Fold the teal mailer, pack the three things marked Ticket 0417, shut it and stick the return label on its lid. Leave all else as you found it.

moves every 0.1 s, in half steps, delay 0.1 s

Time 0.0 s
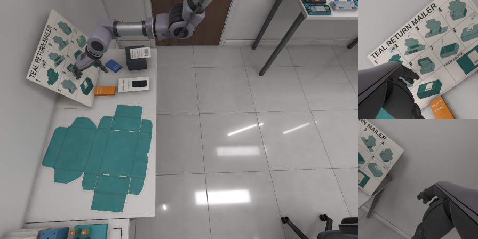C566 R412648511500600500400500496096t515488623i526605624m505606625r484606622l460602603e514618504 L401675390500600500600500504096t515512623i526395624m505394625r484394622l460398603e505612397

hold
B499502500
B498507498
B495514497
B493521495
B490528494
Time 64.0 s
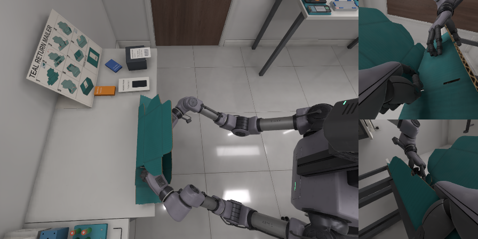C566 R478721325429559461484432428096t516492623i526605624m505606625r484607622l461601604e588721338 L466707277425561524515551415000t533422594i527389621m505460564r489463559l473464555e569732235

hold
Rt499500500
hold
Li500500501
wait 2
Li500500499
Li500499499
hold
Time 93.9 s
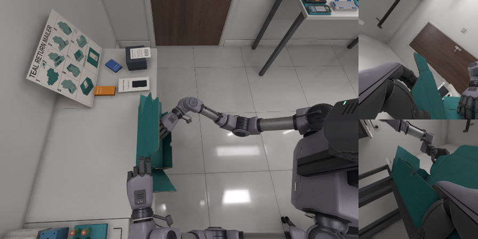C566 R478722325429559461483432429096t515492623i526605624m505607625r484607622l461601604e589722338 L473662276483567572496573432045t515484625i523423626m505423626r489460566l473462560e537699213

Rt501500500 L492496503492518501500
L492496503490518502500
L492494503490516502500
Lt499499499
hold
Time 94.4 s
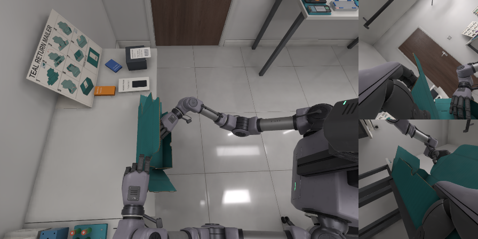C566 R478722325429558461483432429096t516493623i526605624m505606625r484607622l461601604e589722338 L472661276492572569485568428046t515484625i523423625m505423626r489460566l473462560e534689216

Rt499500500m500485503 L496498499500500500500
L496498499500498498500
L497498496501486494500
L501500496502474489500
L505500495504468487500t500498499
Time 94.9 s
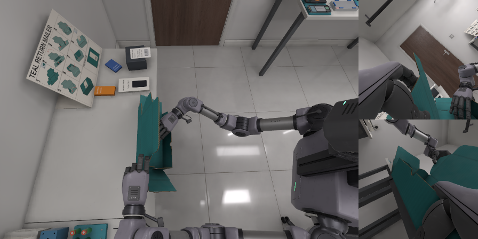C566 R478722325429558461483432429096t516492624i526605624m505606626r484607622l461601604e589722338 L472662276489572569495569428045t515483624i523423625m505423626r489460566l473462560e535694215

L505498495504468485500t500498500
L503498495504468485500t500499500
L504498497504466485500t500501500
L506498499504466485500t500501500
Rm500485502 L506496497504468487500
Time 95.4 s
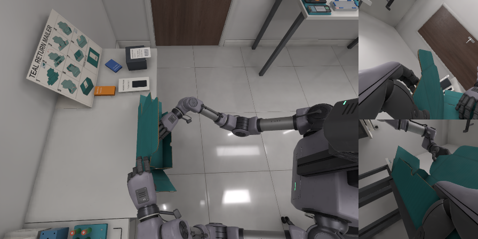C566 R478722325429558461483432429096t516492624i526605624m505606626r484607622l461601604e589722338 L474662275478571566527570434044t515483624i523423625m505423626r489460566l473462560e541705216

L505494493504470487500
L506490485504472489500
L508488474503480495500
L510486464504488499500
L511480456502494500500
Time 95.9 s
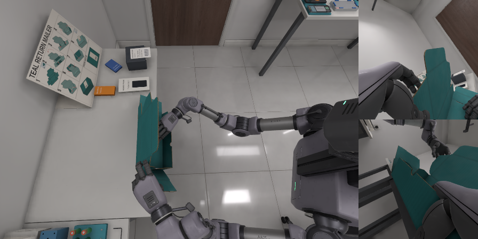C566 R478722325429558461483432429096t516492624i526605624m505606626r484607622l461601604e589722338 L477659271470571564545570444044t515483624i523423625m505423626r489460566l473462560e544710215

L510476450500496500500
L509474444
Rm500485501 L511476444
L506484463
hold
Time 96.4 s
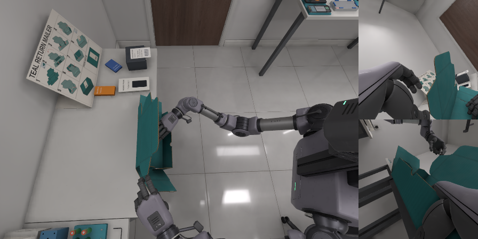C566 R478722325429558461483432429096t516492624i526605624m505606625r484607622l461601604e589722338 L480654258468571563546570445044t515483624i523423625m505423626r489460566l473462560e544707198

L496496499502500500500
hold
L496498499
hold
hold
hold
Rm500485502
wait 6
Rm500485503 Lt501500500
Lt516493501i501489500m500495501r500500501
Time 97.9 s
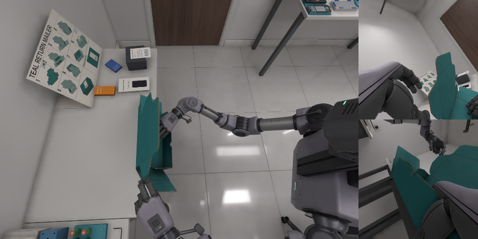C566 R478722325429559461483432429096t516492624i526605624m505606625r484607622l461601604e589721338 L480654258468570564546570446044t515483624i523423625m505423626r489460566l473462560e544707198

Lt540474494i503467495m500483502r500501515l500501506
Lt551452478i506447482m500449495r499474547l499492528
Lt535438461i505453477m500434479r494423546l492456543
Rm500486502 Lt499437456i503472482m500453480r492403516l484420520
Rt501500500 Lt483459471m500476482r493427487l485430498
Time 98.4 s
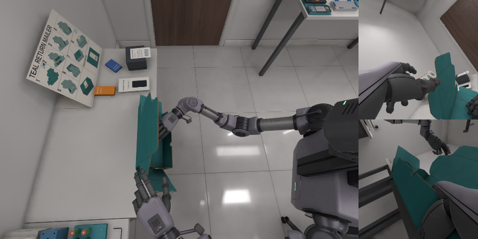C566 R478722325429558461483432429096t516492624i526605624m505606626r484607622l461601604e589722338 L480654258468570564546570446047t573426595i529367607m505362616r485410621l469438602e544707198

Lt490486491i501493493m500495495
Lt495499502i500499500m500508506r499491492
Lt497508510i499511510m500551522r502523513l501504503
Rt499499500 Lt489513514i498519516m500596499r507577512l509542515
Lt480518514i497524517m500592456r508599473l516576493
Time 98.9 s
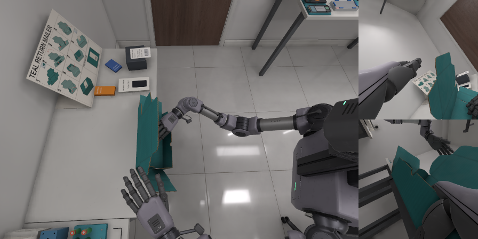C566 R478722325429558461483432429096t517493624i526605624m505606626r484607622l461601604e589722338 L480654258468570564546570446012t556403582i529367608m505385625r482375613l458387594e544707198

Rt499500500 Lt480515510i498515508m500554442r505570444l514569460
Rm500486501 Lt487508504r501524447l506535453
Lt495505502i500502500m500501488l501507474
Lt497503501i500501500m500500494l500500494
Lt498502501i500498499m500499495r500500498l500500496
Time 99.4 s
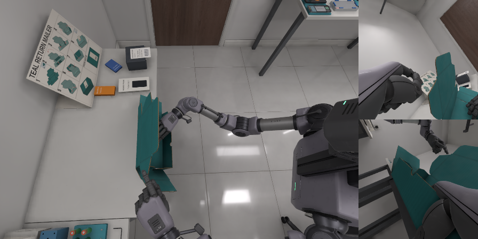C566 R478722325429559461483432429096t516492624i526605624m505607625r484607622l461601604e589722338 L480654258468570564546570446000t535421595i526392623m505461568r489463560l473465558e544707198

L491504493497504507500
L479516485493510519500t499500499
L470526476488514528500
L468530475487516531500t500500499
Rm500485502 L468530477487518531500
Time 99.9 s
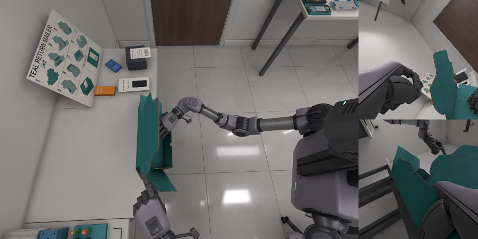C566 R478722325429559461483432429096t516492624i526605624m505607625r484607622l461601604e589722338 L476658255463569562532572439000t532422594i526393624m505460564r489463559l473464555e546707192

L468528477487518531500
L468526479487516531500
L466526479485516533500
L465526481485518531500
L463530486482520527500
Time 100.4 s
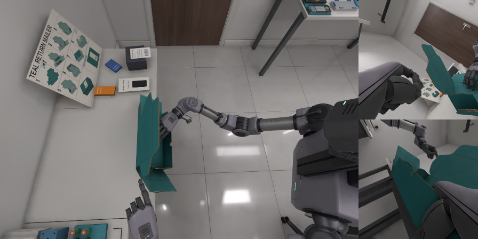C566 R478722325429559461483432429096t516492624i526605624m505607625r484607622l461601604e589722338 L468666250454565560500568427000t533422594i526393624m505460564r489463559l473464555e546704188

L461536494481520519500
L459546509477522510500
Rm500485503 L456552519476520500500
L456552527474518492500
L456552529474518490500
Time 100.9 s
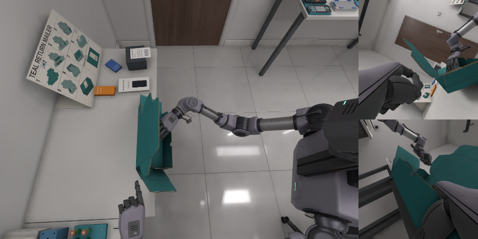C566 R478722325429559461483432429096t516492624i526605624m505607625r484607622l461601604e589722338 L459678251458571556479553418000t533422594i526393624m505460564r489463559l473464555e538696202

L457554533474518488500
L463546536476516490500
L476530542483510493500
L487516547489504498500
Rm500485502 L495508547
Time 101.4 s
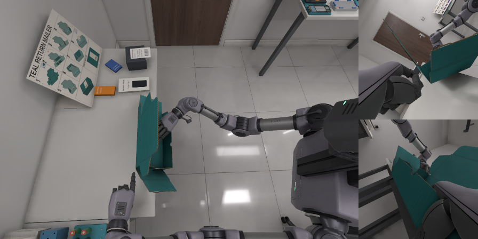C566 R478722325429559462483432428096t516492624i526605624m505606626r484607622l461601604e589722338 L452691261473584547471540413000t533422594i526393624m505460564r489463559l473464555e531680219

L500502540498500500500
L508504527
L514506514
L519508505
L518506501i500497498
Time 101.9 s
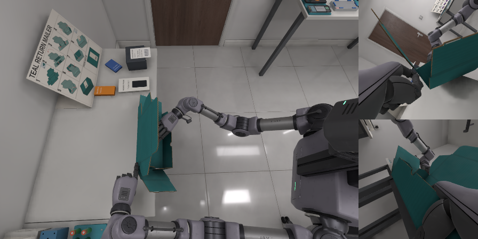C566 R478722325429558461483432429096t516492624i526605624m505607626r484607622l461601604e589722338 L455693270472584546471538412000t533422594i526393624m505460564r489463559l473464555e533687222

Rm500485501 L512506498i500497498
L506504499i500496497
Li501495496
hold
Li501496496
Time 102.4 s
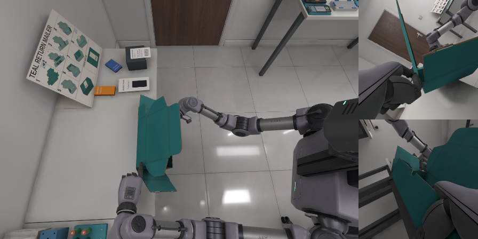C566 R478722325429558461483432429096t516492624i526605624m505607625r484607622l461601604e589722338 L458694270472584546471539412000t533422594i526392623m505460564r489463559l473464555e534691221

Li500497496
Rm500484502 Li500499497
Li500499498
Li500501501
Li500501503
